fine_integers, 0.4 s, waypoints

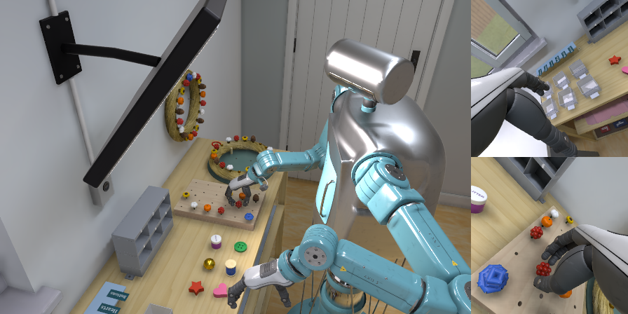R 412 -174 31, 0 0 -100, 99 -15 0, 31, tips 15 23 125, 24 69 126, 7 70 125. L 322 441 273, 0 0 -100, -100 0 0, 96, tips 15 12 123, 21 -106 124, 4 -106 125. Base. Camera 333 990 1026, 6 -83 -56, -100 -7 -1
41248,-17365,3069,23844,20437,-15,3111,1493,2333,12473,2416,6938,12589,663,6951,12544,32243,44076,27289,-22206,22217,-1,9600,1514,1197,12310,2121,-10565,12424,410,-10619,12530,0,0,0

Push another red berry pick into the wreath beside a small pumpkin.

41188,-17446,2724,23858,20431,17,2846,1499,2633,12476,2418,6584,12590,664,6697,12545,32276,44099,27245,-22203,22221,-6,9600,1513,1197,12310,2121,-10565,12424,410,-10619,12530,-1,-6,-1
